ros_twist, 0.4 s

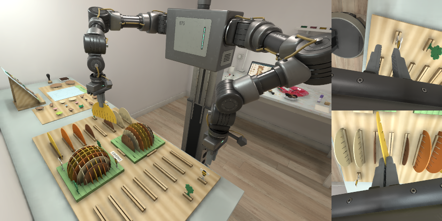R 570 -183 195, 0 0 -100, 96 28 0, 1. L 419 368 118, 0 0 -100, 100 0 0, 22. Base. Camera 913 555 613, -65 -58 -50, -69 73 5

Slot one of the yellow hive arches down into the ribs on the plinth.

right_twist: {linear: {x: -0.077, y: 0.184, z: 0.051}, angular: {x: -0.01, y: 0.00, z: 1.32}}
right_gripper: {position: 0.000}
left_twist: {linear: {x: 0.000, y: 0.000, z: 0.000}, angular: {x: 0.00, y: 0.00, z: 0.00}}
left_gripper: {position: 0.022}
cmd_vel: {linear: {x: 0.000, y: 0.000}, angular: {z: 0.000}}
